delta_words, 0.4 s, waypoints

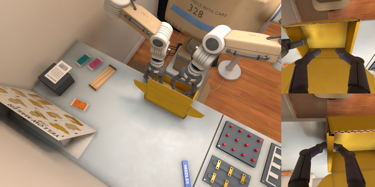R 65 840 419, -9 96 -27, 85 -7 -53, 5, tips 0 -10 145, 0 11 146. L 183 756 353, -20 97 -12, 84 11 -53, 40, tips 0 29 146, 0 -28 147. Base. Camera 873, 1 91 41, 100 -1 0

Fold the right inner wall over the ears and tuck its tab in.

R left 1 down 1 near 3 tipaway 0 close 5t500509496i500485494 L left 1 down 1 near 3 tipaway 0 open 1t500500500i500500500 B553507507
